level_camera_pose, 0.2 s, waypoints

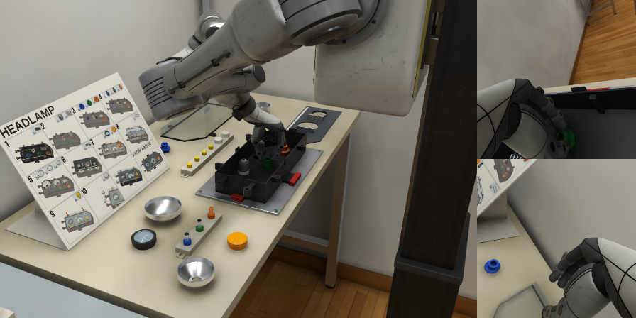R -189 551 1488, 0 100 0, -100 0 -6, 35, tips 14 25 134, 25 77 136, 7 77 135, -11 43 71. L 79 644 1241, 0 100 0, -97 0 -24, 15, tips 16 -33 134, 26 -63 135, 6 -65 135, -11 -45 65. Base. Camera 694, 0 47 88, 100 1 0
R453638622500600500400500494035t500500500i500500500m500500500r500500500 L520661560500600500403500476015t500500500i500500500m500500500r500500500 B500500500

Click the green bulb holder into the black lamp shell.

L520661560500600500403500476013t500499500i500501500m500501500r500500501
